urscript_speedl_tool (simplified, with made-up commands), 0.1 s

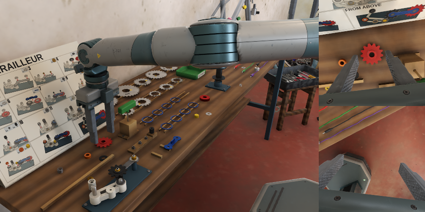R 714 314 1544, 0 100 0, 93 0 37, 128. L -176 508 788, 0 100 0, 56 0 83, 62. Base. Camera 1323, 0 46 89, 100 0 0

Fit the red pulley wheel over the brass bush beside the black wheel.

right: speedl(in_tool([0.000, 0.000, 0.000, 0.00, 0.00, 0.00]), a=5)
right: rq_move(0)
left: speedl(in_tool([-0.001, 0.002, 0.045, 0.00, 0.00, 0.00]), a=5)
left: rq_move(131)
set_base([0.000, 0.000, 0.00])
